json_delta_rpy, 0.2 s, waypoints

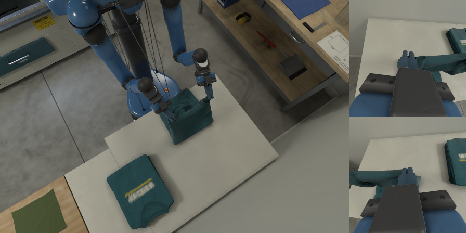R 592 -89 275, 83 18 -53, 21 -98 0, 4. L 594 155 276, 83 -17 -53, -20 -98 0, 4. Base. Camera 848 -230 1243, -26 16 -95, 52 85 0

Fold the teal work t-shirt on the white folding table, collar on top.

{"right": {"position": {"x": 3.1, "y": 0.0, "z": -1.8}, "rotation": {"roll": 0.0, "pitch": 0.2, "yaw": 0.1}, "grip": 0.00}, "left": {"position": {"x": 3.0, "y": 0.0, "z": -1.7}, "rotation": {"roll": 0.0, "pitch": 0.2, "yaw": -0.1}, "grip": 0.00}, "base": {"forward": -19.4, "left": 0.0, "turn_left": 0.0}}
